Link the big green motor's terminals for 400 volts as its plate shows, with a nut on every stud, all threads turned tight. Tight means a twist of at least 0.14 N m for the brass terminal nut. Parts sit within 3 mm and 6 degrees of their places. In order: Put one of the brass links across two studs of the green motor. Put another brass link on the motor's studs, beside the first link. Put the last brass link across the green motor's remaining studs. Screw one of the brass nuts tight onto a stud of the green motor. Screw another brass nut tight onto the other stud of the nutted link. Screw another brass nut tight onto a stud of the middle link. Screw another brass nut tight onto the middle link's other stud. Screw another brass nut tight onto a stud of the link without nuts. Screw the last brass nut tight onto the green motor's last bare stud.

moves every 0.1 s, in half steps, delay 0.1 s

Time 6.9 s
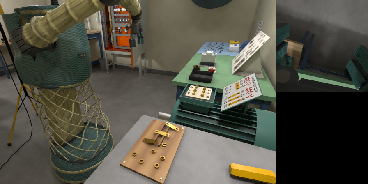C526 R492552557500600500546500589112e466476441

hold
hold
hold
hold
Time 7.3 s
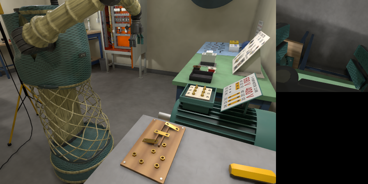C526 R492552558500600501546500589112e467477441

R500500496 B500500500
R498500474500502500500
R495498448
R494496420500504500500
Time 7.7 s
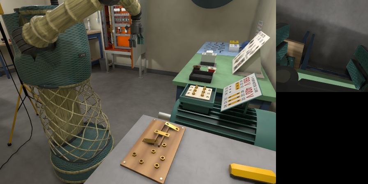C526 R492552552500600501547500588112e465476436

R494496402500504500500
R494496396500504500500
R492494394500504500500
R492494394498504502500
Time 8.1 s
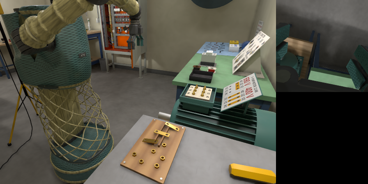C526 R490551530500600501550499587112e456477415

R492496392498506502500
R494496392
R494496394498504500500
R492496394498506500500
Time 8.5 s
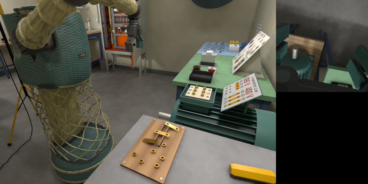C526 R489550506500600501553499585112e443478395

R492496396498506500500
R494496394500506502500
R492496394500506502500e429522427
R492496394498506500500
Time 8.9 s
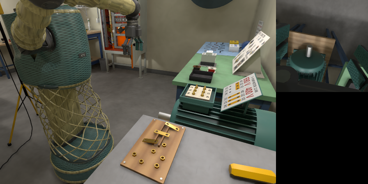C526 R487550485500600501556499583112e431480382

R494496394498506500500
R494498394498506500500
R492502396498504500500
R492506394498504500500
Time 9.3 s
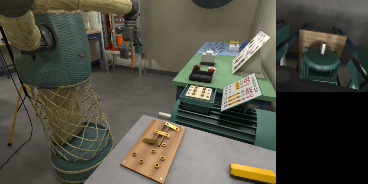C526 R485550458500600501560499580112e409485364

R494506396498506500500e429528455
R494508396498506502500
R494510396498506502500
R494508396498506500500
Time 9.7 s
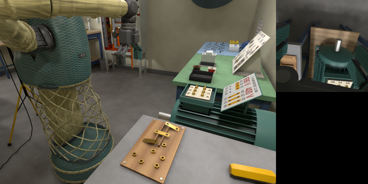C526 R484552435500600501563500577112e393491355

R492508396500506500500
R492508394500504500500
R492510394498504500500e442528479
R494508396498506500500e444528481
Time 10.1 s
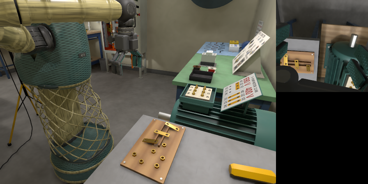C526 R482553414500600501566499575112e382495350

R494508396498506500500
R492508396498504500500
R494508398498504500500
R494508402498504500500
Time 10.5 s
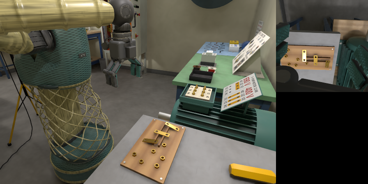C526 R480555387500600501569500573112e367501346

R494508406498504500500
R496506420498504500500
R497504436498504500500e482514496
R499502466
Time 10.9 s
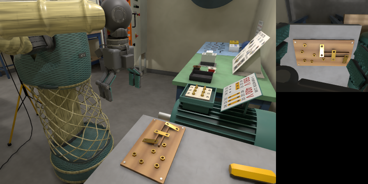C526 R479557369500600501571500571112e361504345

hold
hold
hold
hold
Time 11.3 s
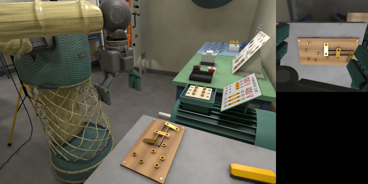C526 R479557368500600500571500570112e361504345

hold
hold
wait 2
R518512502500520500460
R536528503500540500460
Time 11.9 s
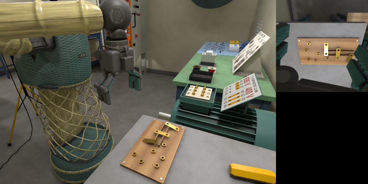C526 R479557368500600500571500570112e361504345

R554544503500550500460
R566554503500556498474
R570556503498560498500
R572558503498562500500e572516511
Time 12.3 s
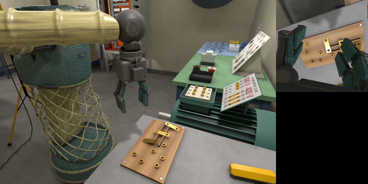C526 R490566368500600501592500540069e372505346

R572560503498562500500
R570560503498562498500
R560554503498560498500
R550546503500558498500
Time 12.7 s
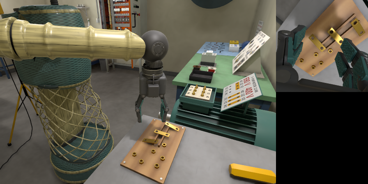C526 R507581368499600500599501488069e391509350

R534538501500554498500
R518530500498544498500
R508516500498526498500
R504508502
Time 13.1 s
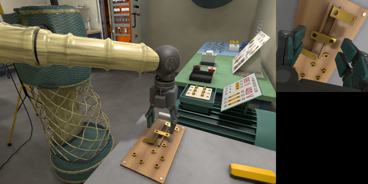C526 R513589368499600500588501453069e397510352

hold
hold
hold
hold
hold
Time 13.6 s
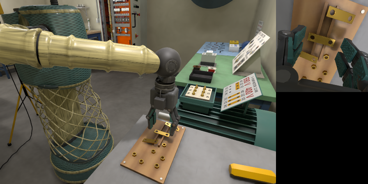C526 R514590368500600500588500452069e397511352

R498510502500500500497
R498522502
R498528500
R500526500
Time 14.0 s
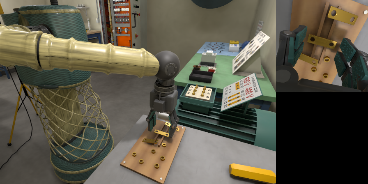C526 R514593369500600500588500452065e397512352

R500516502
R500504502
hold
R500498500500500500487
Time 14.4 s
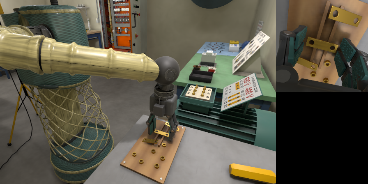C526 R513596369500600500588500452066e397513352

hold
hold
hold
hold
R500500502500500500492
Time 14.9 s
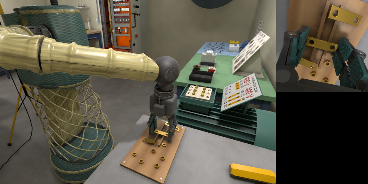C526 R514596368500600500588500452058e397513352

hold
hold
R506474506
R514450514e504486504
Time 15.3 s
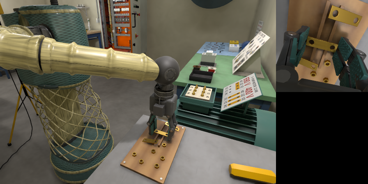C526 R513596369500600500588500452057e397513352

R535442539
R555450563
R569456575
R571462575
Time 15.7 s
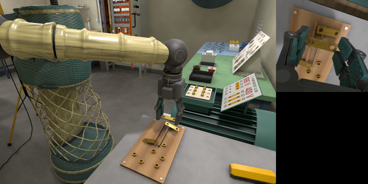C526 R525583381499600500588501452057e408508358

R571464575
R571466577500500498500
R573468579
R573470579e573496553
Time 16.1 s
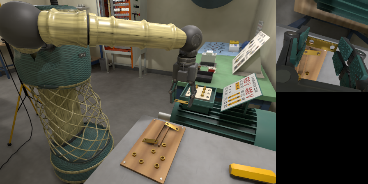C526 R541575397500600500588500452057e425504368

R573474577
R573480575
R567482571
R557486563
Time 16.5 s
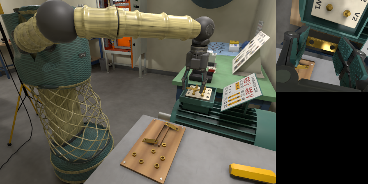C526 R556570414499600500588501452057e441503382

R545488551
R533492537
R520496520
R506498506
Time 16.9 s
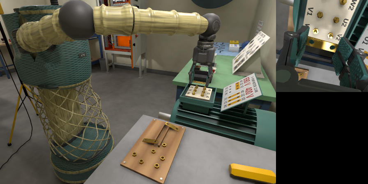C526 R564569422500600500588500452057e449503390

hold
hold
R500514500
R500530500
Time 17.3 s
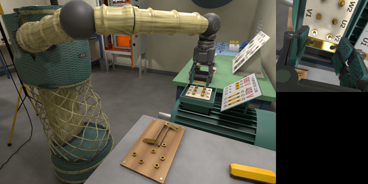C526 R564569422500600500588500452057e448503390

R498538500
R498534498
R498524500
R500514500
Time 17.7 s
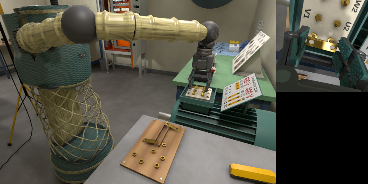C526 R564577422500600500588500452057e449506390

R500508500
R500506500
hold
hold
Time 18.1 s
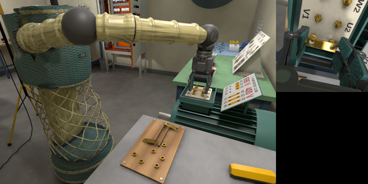C526 R564579422500600500588500452057e449508389

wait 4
R500504502
R502508500500502500500
R502510500
R500506500
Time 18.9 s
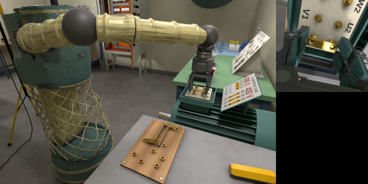C526 R564580422500600500587500451057e449508390

R498504502
R500504502
hold
hold
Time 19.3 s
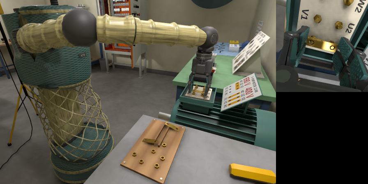C526 R564581422500600500587500451057e449509390

hold
R500508500
R500516500
R500514500
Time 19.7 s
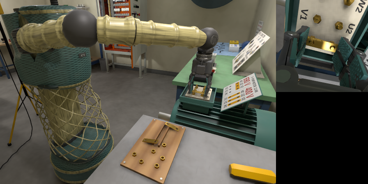C526 R564583422500600500587500451057e449510389

R500506502500500500510
R498500502500500500509
hold
hold
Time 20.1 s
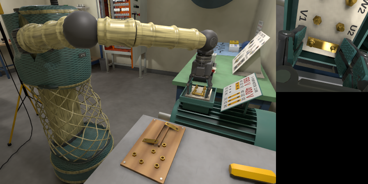C526 R564584422500600500587500451067e449510389

hold
hold
R498476498500504500500
R492454492500510500478
R467452471500520500500
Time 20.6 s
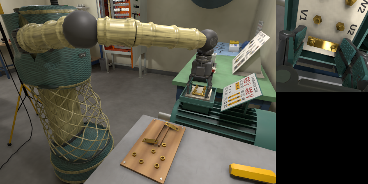C526 R564580422500600500586500449063e448507389

R441464449500532500500
R427480435500538500500
R423494431500542500500
R423504431500544500500
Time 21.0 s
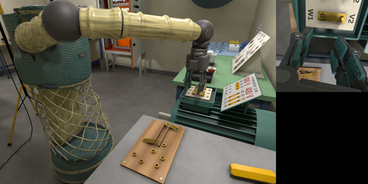C526 R551574410501600500571499430045e434502376

R423508431500546502500e423502441
R423512433502548502500e427504447
R425518433502548500500e425500451
R427520433500550500500e425502455
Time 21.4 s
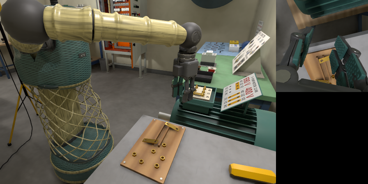C526 R534576395501600500541500409045e416502363

R427522435500550502500
R425524435500548502500
R425522435500548500500
R427520435500546500500
